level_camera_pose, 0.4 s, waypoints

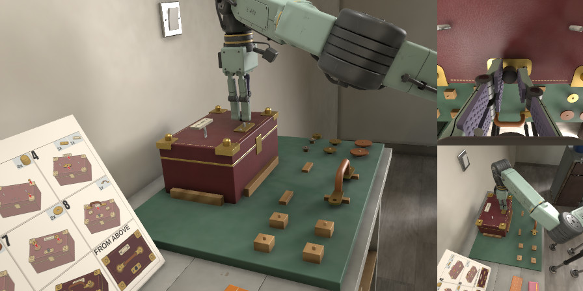R 37 238 886, 0 100 0, 45 0 89, 19. Camera 1223, -3 34 94, 100 8 0
R509560472500600500545500589019

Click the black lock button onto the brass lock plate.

R509562471500600500545500589000
